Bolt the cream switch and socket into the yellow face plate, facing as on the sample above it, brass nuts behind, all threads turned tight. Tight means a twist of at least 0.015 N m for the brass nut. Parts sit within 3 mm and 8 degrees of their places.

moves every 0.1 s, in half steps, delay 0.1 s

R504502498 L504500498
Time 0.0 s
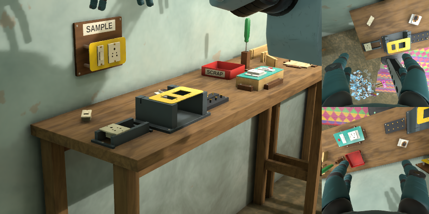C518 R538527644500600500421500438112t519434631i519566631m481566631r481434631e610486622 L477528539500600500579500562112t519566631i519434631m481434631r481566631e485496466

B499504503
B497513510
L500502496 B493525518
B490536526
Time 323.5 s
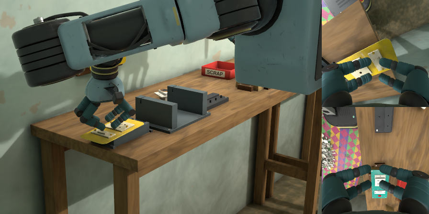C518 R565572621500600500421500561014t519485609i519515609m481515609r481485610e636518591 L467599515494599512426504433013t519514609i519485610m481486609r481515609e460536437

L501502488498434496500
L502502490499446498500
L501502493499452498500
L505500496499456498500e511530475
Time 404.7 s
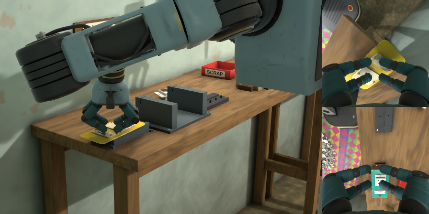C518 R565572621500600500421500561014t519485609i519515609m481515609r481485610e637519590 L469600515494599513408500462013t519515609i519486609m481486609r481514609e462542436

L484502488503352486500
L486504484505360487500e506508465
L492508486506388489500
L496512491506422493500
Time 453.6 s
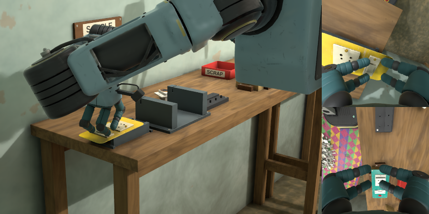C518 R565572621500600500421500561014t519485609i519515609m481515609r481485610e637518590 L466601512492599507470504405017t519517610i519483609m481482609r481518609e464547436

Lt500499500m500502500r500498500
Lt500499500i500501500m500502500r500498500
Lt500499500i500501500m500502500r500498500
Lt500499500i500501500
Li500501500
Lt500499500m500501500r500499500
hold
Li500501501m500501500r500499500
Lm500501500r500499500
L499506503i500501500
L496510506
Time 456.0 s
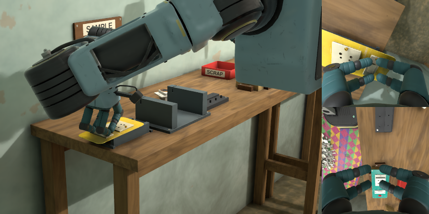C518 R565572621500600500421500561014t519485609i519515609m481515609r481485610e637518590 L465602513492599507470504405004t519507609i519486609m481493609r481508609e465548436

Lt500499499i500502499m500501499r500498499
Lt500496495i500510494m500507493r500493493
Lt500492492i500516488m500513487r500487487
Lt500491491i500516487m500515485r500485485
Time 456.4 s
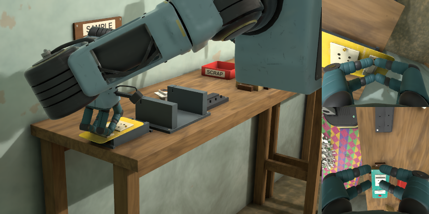C518 R565572621500600500421500561014t519485609i519515609m481515609r481485610e637518590 L465602513492599507470504405000t519505607i519493605m481495607r481505607e465548436

Lt500490492i500512491m500515487r500485487
Lt500491493i500510493m500514488
Lr500486488
hold
hold
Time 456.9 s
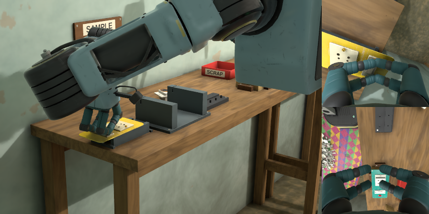C518 R565572621500600500421500561014t519485609i519515609m481515609r481485610e637518590 L465602513492599507470504405000t519505607i519495604m481495606r481505607e465548436

Lt500493495i500507495m500511491r500489491
Lt500496497i500502498m500507495r500493494
L508500503t500499499i500498501m500502498r500498498
L510502502t500502501i500494503m500498501r500502501
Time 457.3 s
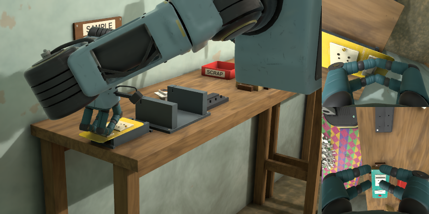C518 R565572621500600500421500561014t519485609i519515609m481515609r481485610e637518590 L465602513492599507470504405000t519505607i519493605m481494607r481506607e465548436

L512502501m500498500r500502500
Lt500501500i500498501m500500499r500500499
L507502501t500495496i500506495m500507493r500493493
Lt500490492i500513489m500513488r500487487
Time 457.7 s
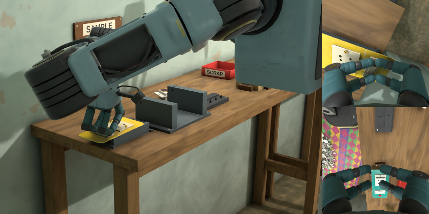C518 R565572621500600500421500561014t519485609i519515609m481515609r481485610e637518590 L466602513492599507470504405000t519506607i519492605m481494606r481506606e465548436

Lt500489492i500514489m500513488r500487488
Lt500491493i500510493m500511490
Lt500494495i500505496m500508493r500492493
Lt500497498i500501500m500503497r500496497
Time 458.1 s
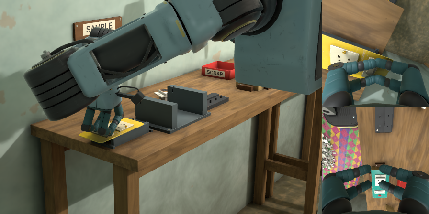C518 R565572621500600500421500561014t519485609i519515609m481515609r481485610e637518590 L466602512492599507470504405000t519505607i519495603m481495605r481505605e465548436

Lt500500499i500496502m500498500r500501500
Lt500503502i500493504m500495503r500505503
Lt500502501m500495502r500505502
Lt500498498i500500499m500501498r500499498
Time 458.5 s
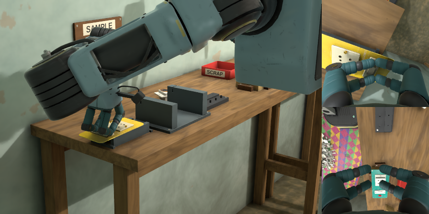C518 R565572621500600500421500561014t519485609i519515609m481515609r481485610e637518590 L467602513492599507470504405002t519507608i519490606m481491607r481509607e465548436

Lt500493494i500509493m500510492r500490492
Lt500489491i500515488m500515487r500485487
Li500512491m500513490r500487490
Lt500492494i500507495m500509493r500491492
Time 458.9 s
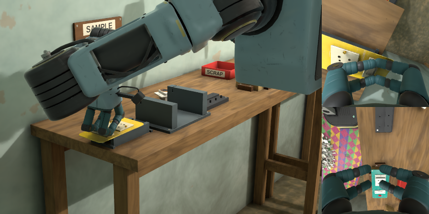C518 R565572621500600500421500561014t519485609i519515609m481515609r481485610e637518590 L466602512492599507470504405000t519505606i519495603m481495604r481505604e465548436

Lt500496497i500503499m500505497r500495497
Lt500499499i500498502m500501500r500499500
Lt500502501i500494504m500496503r500504503
Lt500503502i500493504m500495503r500505503
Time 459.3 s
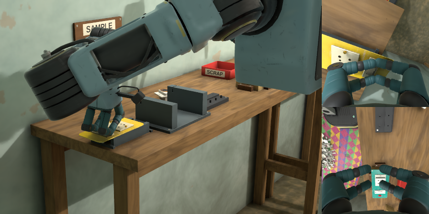C518 R565572621500600500421500561014t519485609i519515609m481515609r481485610e637518590 L466602513492599507470504405000t519507607i519492605m481493606r481507606e465548436

Lt500501500i500496502m500497501r500502501
Lt500495496i500506496m500506495r500493494
Lt500494495i500508494m500509493r500491493
L502500499t500499498i500504498m500503498r500497498
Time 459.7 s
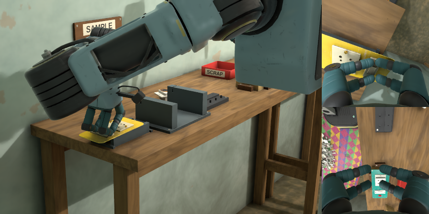C518 R565572621500600500421500561014t519485609i519515609m481515609r481485610e637518590 L466602513492599507470504405000t519506607i519493604m481494604r481505604e465548436

L502496499t500507501i500494503m500493503r500508503
L502492499t500511503i500490505m500488505r500513505
L502490499t500509503
Li500495503r500507503
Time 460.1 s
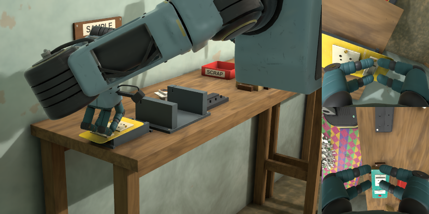C518 R565572622500600500421500561014t519485609i519515609m481515609r481485610e637518590 L466601512492599507470504405014t519515609i519485608m481484609r481516609e465547436

Lm500498501r500502501
hold
Lt500499500m500501500r500499500
Lm500501500
Li500501500m500501500r500499500
Lm500501500r500499500
Lm500501500r500499500
Lm500501500r500498500
Lm500501500
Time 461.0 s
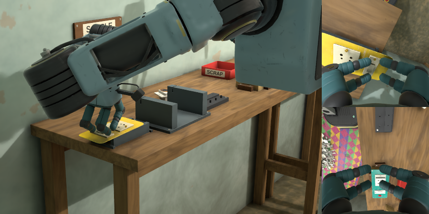C518 R565572621500600500421500561014t519485609i519515609m481515609r481485610e637518590 L466600512492599507470504405014t519515609i519485609m481485609r481515609e464547436

Lr500499500
hold
L501504502
L498508505500502500500
L496512506
hold
L500506504
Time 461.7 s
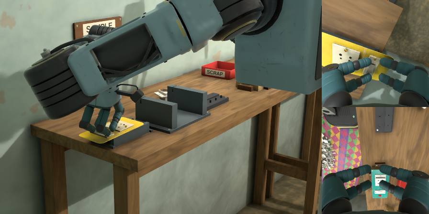C518 R565572621500600500421500561014t519485609i519515609m481515609r481485610e637518590 L466602513492599507469504405014t519515609i519485609m481485609r481515609e465548436

hold
hold
hold
Lt500499500
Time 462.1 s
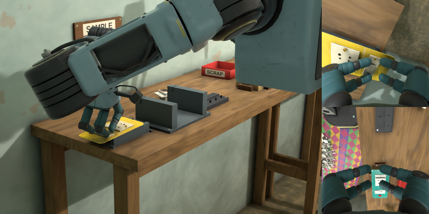C518 R565572621500600500421500561014t519485609i519515609m481515609r481485610e637518590 L465602513492599507469504405013t519515609i519485609m481485609r481515609e465548436

hold
Li500500501
Lt500495500i500505501m500505500r500495500
hold
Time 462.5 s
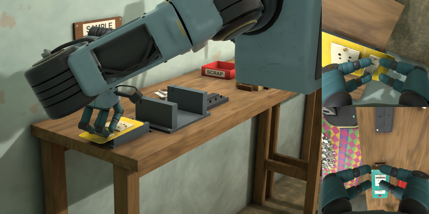C518 R565572621500600500421500561014t519485609i519515609m481515609r481485610e637518590 L465602513492599507469504405012t519514609i519486609m481485609r481514609e465548436

Lt500495500i500505500r500495500
Lt500495500i500505500m500505500r500495500
Lt500499500i500500499m500505500r500495500
Lt500501500i500499500m500505500r500495500
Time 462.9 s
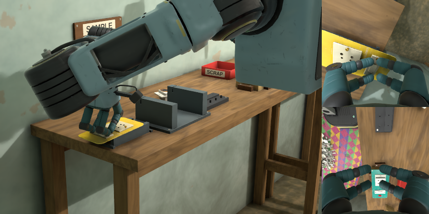C518 R565572621500600500421500561014t519485609i519515609m481515609r481485610e637518590 L465602513492599507469504405000t519507609i519492609m481492609r481508609e465548436

Lt500499500i500501500m500500499r500500499
Lt500495497i500508495m500506495r500494495
Lt500490493i500515490m500512489r500488489
Lt500489490i500517485m500516485r500484485
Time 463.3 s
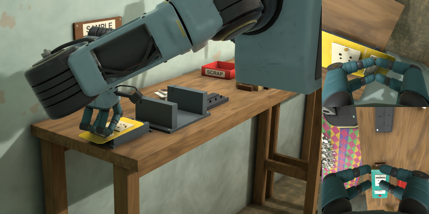C518 R565572621500600500421500561014t519485609i519515609m481515609r481485610e637518590 L465602513492599507469504405000t519506608i519493608m481494608r481506608e465548436

L503502501i500515487m500514487
Lt500489491r500486487
hold
hold
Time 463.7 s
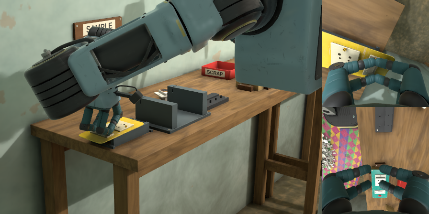C518 R565572621500600500421500561014t519485609i519515609m481515609r481485610e637518590 L465602513492599507469504405000t519506608i519494608m481495607r481505607e465548436

Li500516486
hold
hold
L505502502
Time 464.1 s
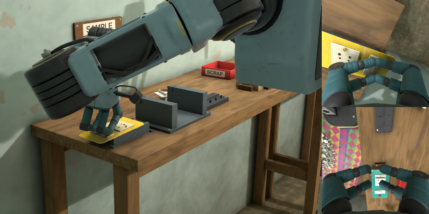C518 R565572621500600500421500561014t519485609i519515609m481515609r481485610e637518590 L465602513492599507469504405000t519506608i519494608m481495607r481505607e465548436

L507502501
L511502500
L511504500
hold
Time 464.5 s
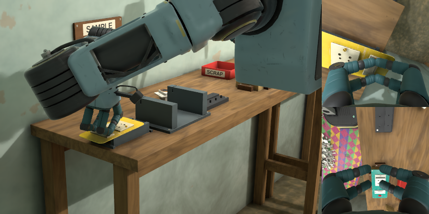C518 R565572621500600500421500561014t519485609i519515609m481515609r481485610e637518590 L466602513492599507469504405000t519506608i519494608m481495607r481505607e465548436

hold
L508504503
hold
hold
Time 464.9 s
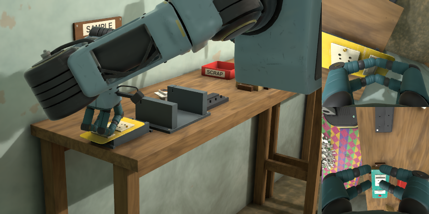C518 R565572621500600500421500561014t519485609i519515609m481515609r481485610e637518590 L466602513492599507469504405000t519506608i519494608m481495607r481505607e465548436

L510504509501526502500
L513502514501554502500
L515502515502574504500
L516502517502584504500
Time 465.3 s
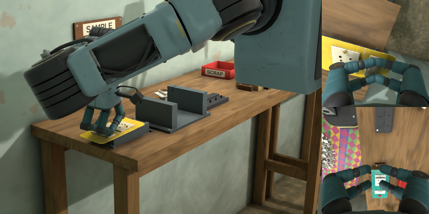C518 R565572621500600500421500561014t519485609i519515609m481515609r481485610e637518590 L467602514493599509449504414000t519507608i519494608m481495607r481505607e464547436

L518502516502586504500
L517502514502584504500
L514504511502562504500
hold
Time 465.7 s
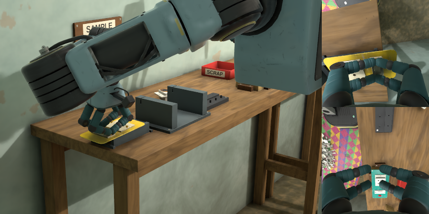C518 R565572621500600500421500561014t519485609i519515609m481515609r481485610e637518590 L468602515496599512417504445000t519507608i519495608m481495607r481505607e464546436

hold
hold
hold
hold
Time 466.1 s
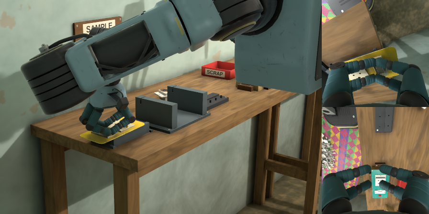C518 R565572621500600500421500561014t519485609i519515609m481515609r481485610e637518590 L469602515496599513413503450000t519507608i519495608m481495607r481505607e464546436

hold
hold
L507502506501506502500
L512502508499544507500
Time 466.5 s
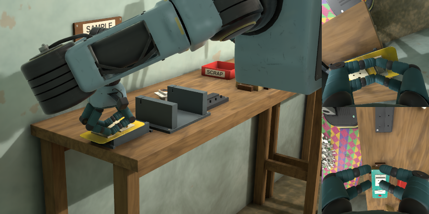C518 R565572621500600500421500561014t519485609i519515609m481515609r481485610e637518590 L469602515496599513413503450000t519507608i519495608m481495607r481505607e464546436

L519502509499588513500
L525502507501624517500e492478473
L529502502504642518500e491472465
L530502498505652515500
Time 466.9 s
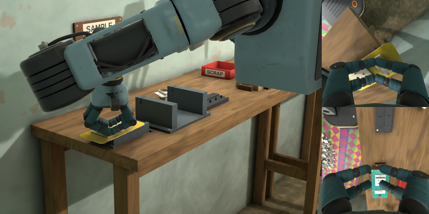C518 R565572621500600500421500561014t519485609i519515609m481515609r481485610e637518590 L471602516496599515400495505000t519507609i519495608m481495607r481505607e463543436

L530502493505656511500
L527504488505658507500
L524504485502658504500
L519504483498652501500
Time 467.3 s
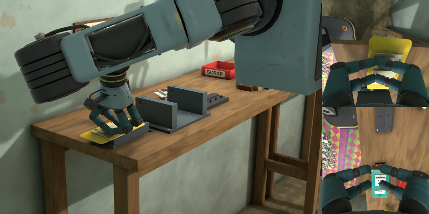C518 R565572621500600500421500561014t519485609i519515609m481515609r481485610e637518590 L475602515504598517431490572000t519507608i519495608m481495607r481505607e462540433

L514504483494646501500
L509504485492636501500
L507504486490626502500
L503504488493616503500
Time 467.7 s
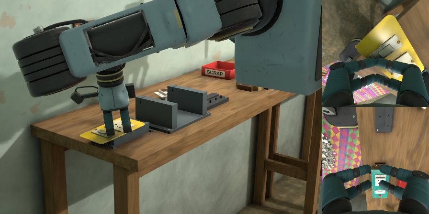C518 R565572621500600500421500561014t519485609i519515609m481515609r481485610e637518590 L476602511513599505511494599000t519506608i519494608m481495607r481505607e461538436

L501504488495608504500
L498504490499602503500
L497504493502598504500e496482486
L495504493500594504500
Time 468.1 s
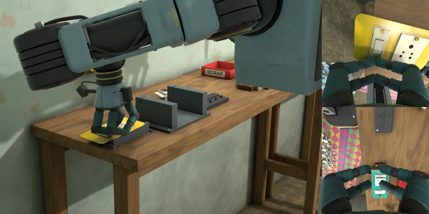C518 R565572621500600500421500561014t519485609i519515609m481515609r481485610e637518590 L475602508511599496563496577000t519506608i519493608m481495607r481505607e460537438

L494504496500586504500
L497504499499562503500
hold
L504502505
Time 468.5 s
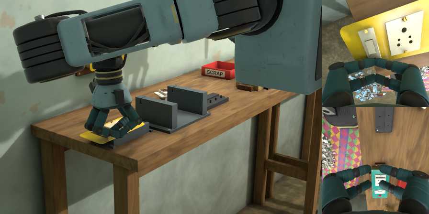C518 R565572621500600500421500561014t519485609i519515609m481515609r481485610e637518590 L474602507507600493586497551000t519505608i519493608m481495607r481505607e460535439

hold
hold
Lt500491492i500517484m500514488
hold
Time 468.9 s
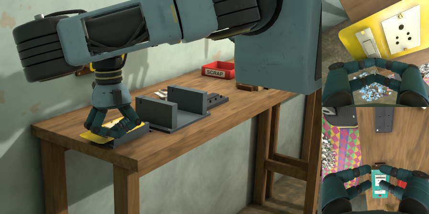C518 R565572621500600500421500561014t519485609i519515609m481515609r481485610e637518590 L474602506507600493588497548000t519505608i519493608m481495607r481505607e460535440

L503502503
L503500501
L502500499
hold
hold
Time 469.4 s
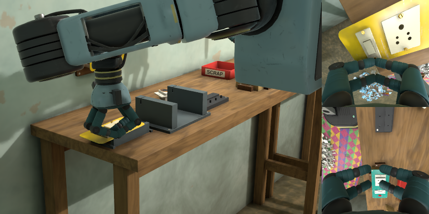C518 R565572622500600500421500561014t519485609i519515609m481515609r481485610e637518590 L473602506507599493588497547000t519505608i519493608m481495607r481505607e460535439

hold
hold
hold
Lt500492494i500514488m500511491r500489491
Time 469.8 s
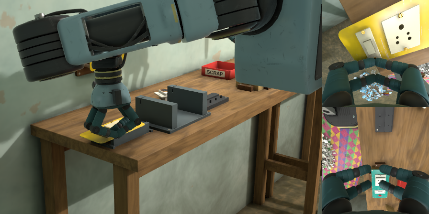C518 R565572621500600500421500561014t519485609i519515609m481515609r481485610e637518590 L474602506507599493588497547000t519505608i519493608m481495607r481505607e460535439

Lt500497498i500505496m500504497r500496497
Lt500501500i500499500m500499500r500501500
Lt500504500i500497500m500497500r500503500
Lt500508500i500493500m500494500r500507500
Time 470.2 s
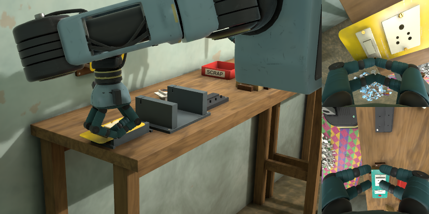C518 R565572621500600500421500561014t519485609i519515609m481515609r481485610e637518590 L473602506507599493588497547000t519507608i519492608m481493608r481507608e460535439

Lt500507500m500494500r500507500
Lm500494501r500506501
hold
L503500503500498500500m500498501
